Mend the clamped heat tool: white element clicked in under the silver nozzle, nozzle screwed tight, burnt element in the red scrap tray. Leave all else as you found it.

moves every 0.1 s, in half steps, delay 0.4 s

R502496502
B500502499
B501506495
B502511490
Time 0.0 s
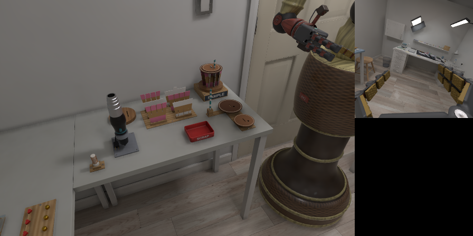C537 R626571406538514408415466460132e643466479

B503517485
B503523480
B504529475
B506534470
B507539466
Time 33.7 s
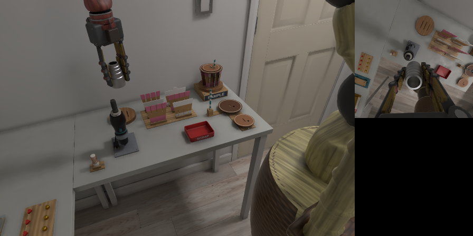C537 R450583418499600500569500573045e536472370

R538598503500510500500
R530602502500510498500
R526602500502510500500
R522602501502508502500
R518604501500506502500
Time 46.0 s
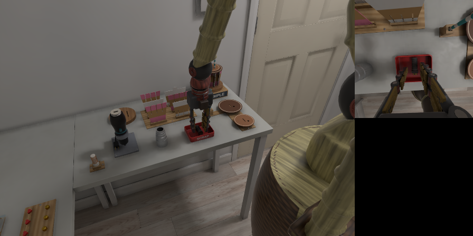C537 R517654434498600505595500530040e549491394

R502470500
R500444498
R487424492504500501500
R475426480506498501500
R444438468512494504500
R422458454515492506500
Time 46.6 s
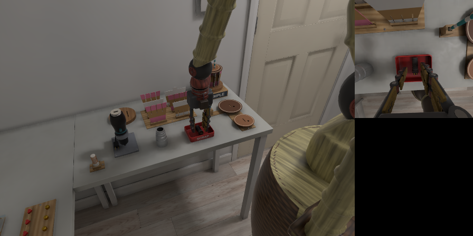C537 R517652434498600505595500530040e549490393

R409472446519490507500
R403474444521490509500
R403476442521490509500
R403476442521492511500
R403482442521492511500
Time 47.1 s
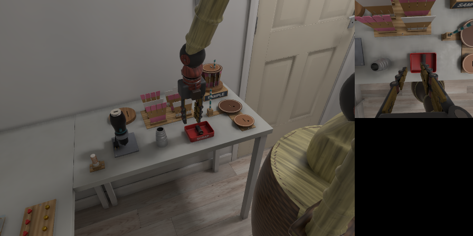C537 R503636426495599515594500534040e549479376

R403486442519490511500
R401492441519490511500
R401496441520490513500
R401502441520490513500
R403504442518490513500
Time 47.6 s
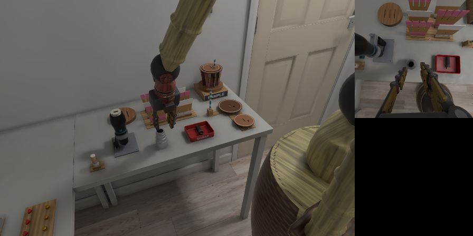C537 R480631413487594532591499541040e545481362

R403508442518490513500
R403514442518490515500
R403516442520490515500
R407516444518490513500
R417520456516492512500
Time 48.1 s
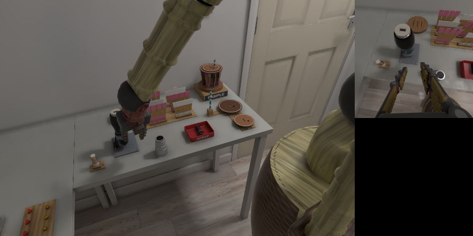C537 R453631397475585546587499549040e539493349

R433526474513492510500
R456534496507494507500
R474534512
R492522515
hold
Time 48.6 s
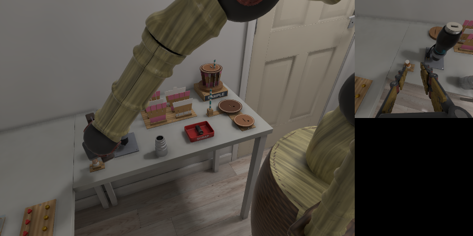C537 R428636382462573557583499556040e528510340

hold
hold
hold
hold
R498508512
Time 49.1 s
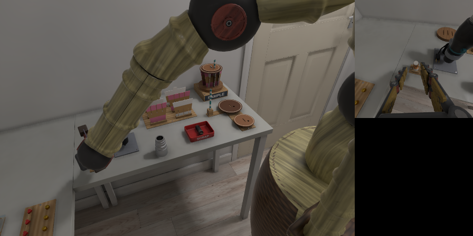C537 R421643383459570558581500558040e523518339

R495520523
R491528531
R489526531
R492524527
R495520520
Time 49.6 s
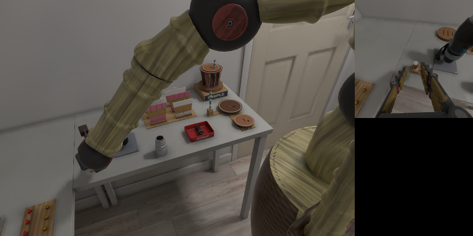C537 R421643383459570558581500558040e523519340

R498508512
R501498504
hold
hold
hold
